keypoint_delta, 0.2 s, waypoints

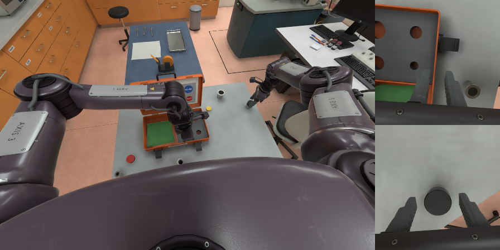R 420 657 518, -13 99 4, 39 1 92, 64. L 9 562 241, 17 98 6, 19 3 -98, 22. Base. Head -10 62. Camera 1500, 0 88 47, 100 0 0

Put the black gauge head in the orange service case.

R499511501501501502501500502 L500500500 B500500500
